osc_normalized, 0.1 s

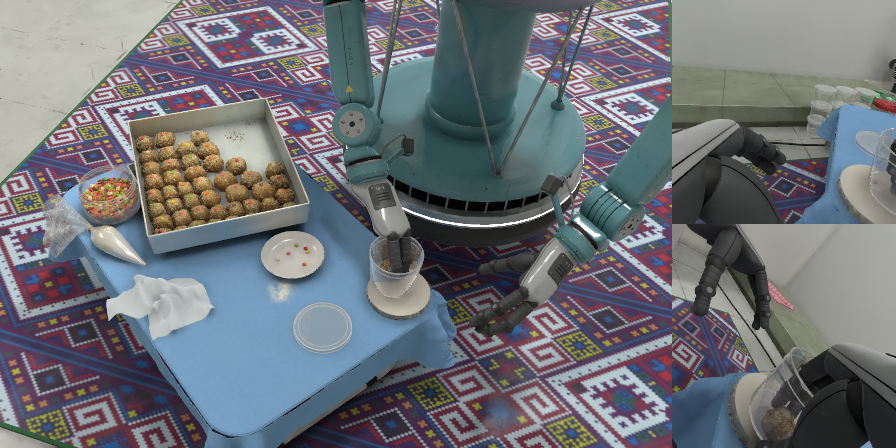R 397 -59 33, 19 13 -97, 82 53 23, 31, tips 15 24 125, 21 69 125, 4 70 125. L 420 87 38, 3 -75 -66, -100 -4 0, 92, tips 15 7 124, 21 -100 125, 4 -100 125. Camera 1102 39 851, -67 -18 -72, -28 96 2

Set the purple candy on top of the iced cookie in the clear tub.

[-0.001, -0.004, 0.011, 0.008, -0.003, -0.021, 0.67, 0.000, 0.000, 0.000, 0.000, 0.000, 0.000, 0.000, 0.000, 0.000, 0.000, 0.000, 0.000, 0.000, 0.000, 0.000, -0.91, 0.000, 0.000, 0.000, 0.000, 0.000, 0.000, 0.000, 0.000, 0.000]
